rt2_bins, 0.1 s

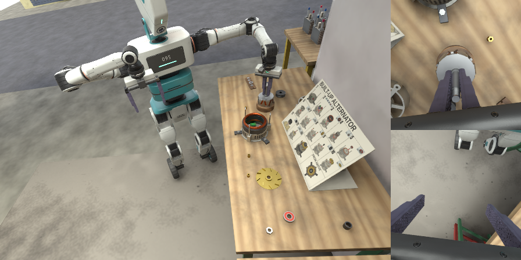R 332 -167 277, 0 0 -100, 0 100 0, 128. L 383 472 107, 0 0 -100, -80 -60 0, 15. Base. Camera 1207 -165 887, -69 15 -71, 36 92 -16

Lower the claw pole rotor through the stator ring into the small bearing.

0 128 128 128 128 128 128 0 129 127 139 128 128 128 255 128 128 128
